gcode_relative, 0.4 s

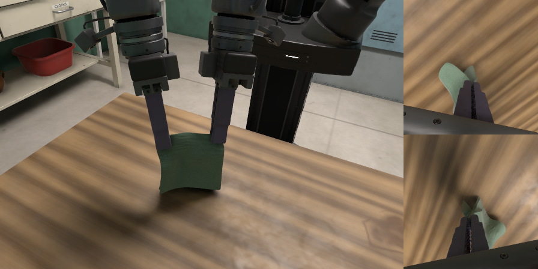R 694 -49 868, 11 25 -96, -77 -59 -24, 5. L 635 27 868, 27 5 -96, 77 59 24, 3. Camera 1018 168 1174, -73 -33 -60, -44 90 4

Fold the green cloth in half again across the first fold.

T1 G91 G1 X0.0 Y0.0 Z0.0 A0.0 B0.0 C0.0 S0.0
T2 G91 G1 X0.0 Y0.0 Z0.0 A0.0 B0.0 C0.0 S4.0
